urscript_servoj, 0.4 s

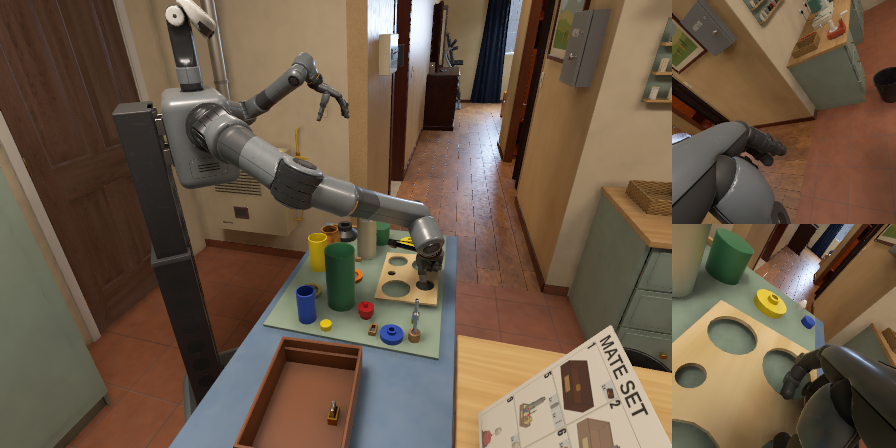R joints 32 74 -54 75 117 -38 -55, 562 -454 23, 0 -1 -100, 77 64 -1, 18, tips 14 22 108, 26 69 109, 6 44 68, -13 41 60. L joints 42 60 -21 124 54 -97 51, 568 215 376, 0 0 -100, -100 0 0, 96, tips 17 13 122, 29 -106 123, 6 -107 125, -18 -107 121. Torso joints 798. Base. Camera -5 -1165 663, 34 82 -46, 92 -40 -4
servoj([0.5658, 1.2852, -0.9507, 1.3038, 2.0385, -0.6645, -0.9669]) # right
rq_move(206) # right
set_thumb([0.014, 0.022, 0.108]) # right
set_index([0.026, 0.069, 0.109]) # right
set_middle([0.006, 0.044, 0.068]) # right
set_ring([-0.013, 0.041, 0.060]) # right
servoj([0.7362, 1.0442, -0.3676, 2.1702, 0.9349, -1.6882, 0.8930]) # left
rq_move(0) # left
set_thumb([0.017, 0.013, 0.122]) # left
set_index([0.029, -0.106, 0.123]) # left
set_middle([0.006, -0.107, 0.125]) # left
set_ring([-0.018, -0.107, 0.121]) # left
set_torso([0.798])
set_base([0.000, 0.000, 0.0000])

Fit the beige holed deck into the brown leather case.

servoj([0.5723, 1.3418, -0.9382, 1.3672, 2.0360, -0.6797, -0.9228]) # right
rq_move(245) # right
set_thumb([0.021, 0.050, 0.095]) # right
set_index([0.024, 0.045, 0.094]) # right
set_middle([0.006, 0.045, 0.064]) # right
set_ring([-0.013, 0.042, 0.057]) # right
set_base([0.000, 0.000, 0.0006])
